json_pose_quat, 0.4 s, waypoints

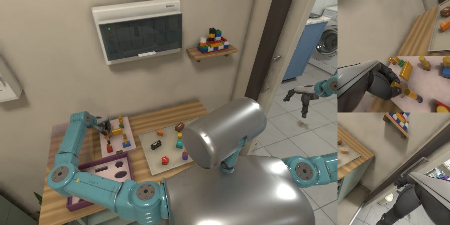R 398 -463 256, 0 0 -100, 100 0 0, 96, tips 15 -12 123, 21 106 124, 4 106 125. L 623 437 63, 0 -1 -100, -92 39 -1, 8, tips 15 -35 124, 24 -58 125, 6 -57 125. Base. Camera -146 208 826, 74 -12 -66, -19 -98 -3
{"right": {"position": [0.398, -0.463, 0.256], "rotation": [0.000, 0.707, 0.707, 0.000], "gripper": 0.096, "thumb": [0.015, -0.012, 0.123], "index": [0.021, 0.106, 0.124], "middle": [0.004, 0.106, 0.125]}, "left": {"position": [0.623, 0.437, 0.063], "rotation": [0.002, 0.551, -0.834, 0.008], "gripper": 0.008, "thumb": [0.015, -0.035, 0.124], "index": [0.024, -0.058, 0.125], "middle": [0.006, -0.057, 0.125]}, "base": [0.000, 0.000, 0.000]}

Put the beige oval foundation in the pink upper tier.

{"right": {"position": [0.398, -0.463, 0.255]}, "left": {"position": [0.623, 0.437, 0.064], "gripper": 0.010, "thumb": [0.015, -0.033, 0.124], "index": [0.024, -0.059, 0.125], "middle": [0.006, -0.059, 0.125]}}
